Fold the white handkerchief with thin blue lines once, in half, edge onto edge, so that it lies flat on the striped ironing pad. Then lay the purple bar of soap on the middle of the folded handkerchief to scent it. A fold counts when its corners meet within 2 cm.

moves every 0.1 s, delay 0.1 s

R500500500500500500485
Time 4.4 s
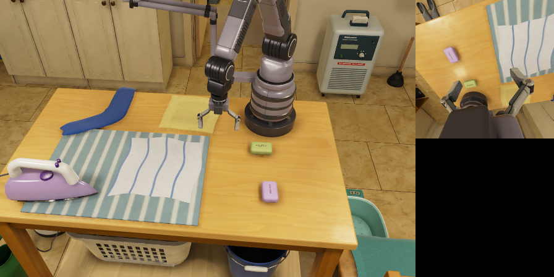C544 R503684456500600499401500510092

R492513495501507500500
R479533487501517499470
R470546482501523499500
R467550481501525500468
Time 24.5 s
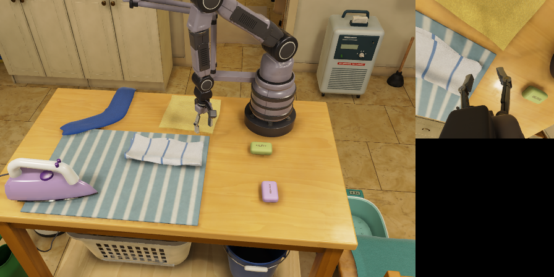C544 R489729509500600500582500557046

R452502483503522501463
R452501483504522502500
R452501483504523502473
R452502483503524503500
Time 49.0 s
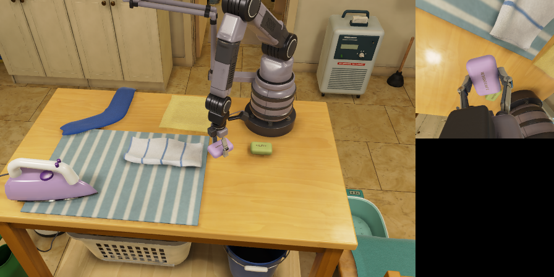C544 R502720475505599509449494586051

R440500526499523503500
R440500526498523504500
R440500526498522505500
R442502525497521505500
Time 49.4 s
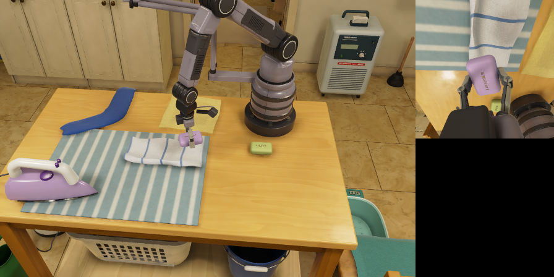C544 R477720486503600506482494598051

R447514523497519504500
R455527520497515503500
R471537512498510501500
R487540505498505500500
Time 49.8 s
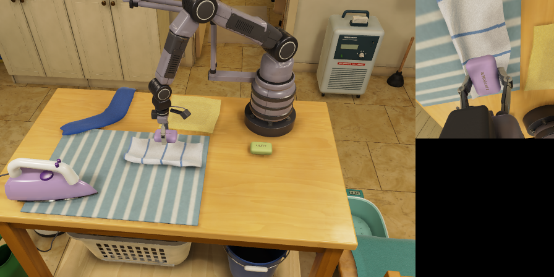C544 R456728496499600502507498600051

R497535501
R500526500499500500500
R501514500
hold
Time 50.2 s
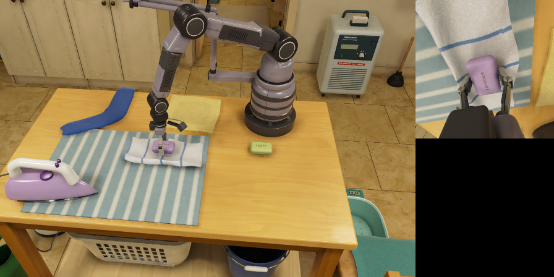C544 R455741497500600500510500600051

hold
hold
R500500499
R500502499
R500504500
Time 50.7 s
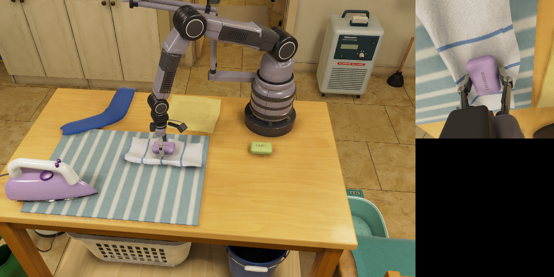C544 R455742496500600500510500600051

R500505500
R500505500
R500504500
R500500500
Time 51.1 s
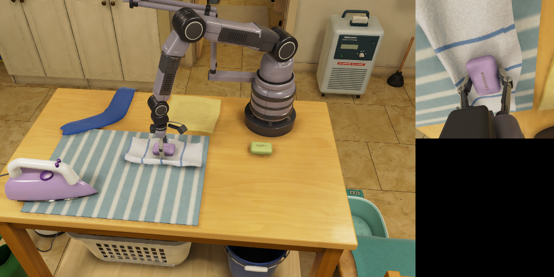C544 R455743496500600500510500600051

hold
R500500500
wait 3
R500500500500500500514
hold
hold
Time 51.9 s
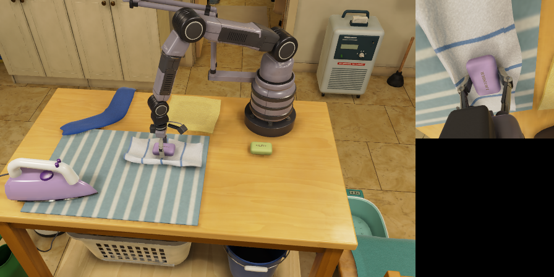C544 R455743497500600500510500600054

hold
R500500500500500500504
R500495500
R500489500
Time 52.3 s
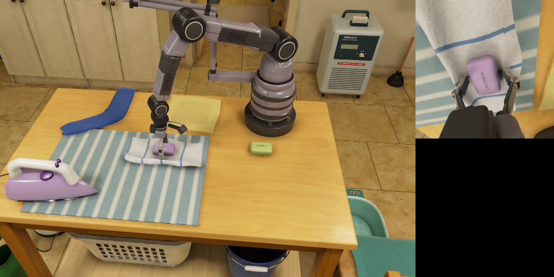C544 R455743497500600500510500600068

R500480500
R500472500500500499512
R500463500
R499457500500500500519
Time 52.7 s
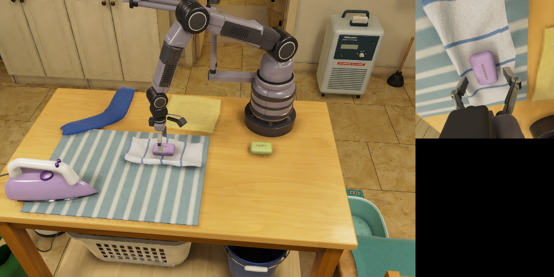C544 R455734497500600500510500600074

R499454500
R500455500
R500469500
R500487500
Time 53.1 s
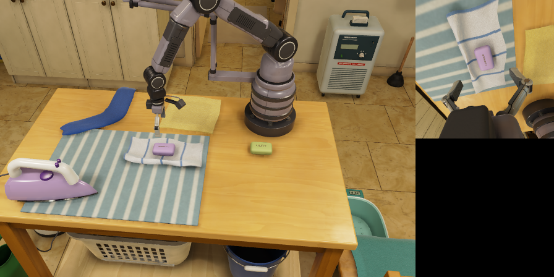C544 R455715497500600500510500600090

hold
hold
hold
hold
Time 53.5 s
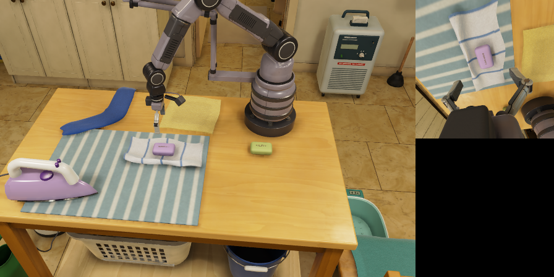C544 R455713497500600500510500600090

hold
hold
hold
hold
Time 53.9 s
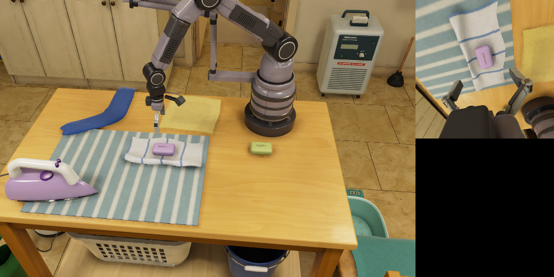C544 R455713497500600500510500600090

hold
hold
hold
hold
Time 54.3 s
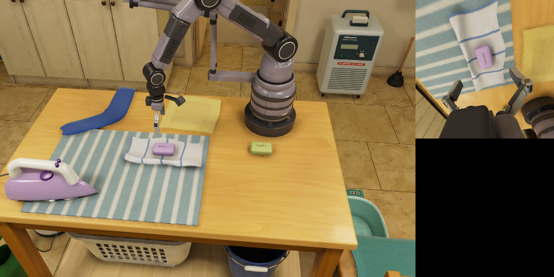C544 R455713497500600500510500600090

done
